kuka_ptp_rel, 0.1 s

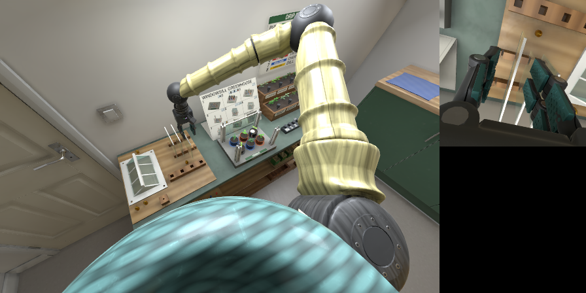R joints 111 35 54 110 -81 -63 64, 687 -110 1063, -1 -1 -100, -7 100 -1, 44. Torso joints 825. Base. Head -25 53. Camera 117 -31 1665, 54 -25 -80, -42 -91 0

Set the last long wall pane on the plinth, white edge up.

PTP_REL {A1 -0.35, A2 -0.37, A3 -0.20, A4 -0.16, A5 -0.29, A6 0.40, A7 0.29}
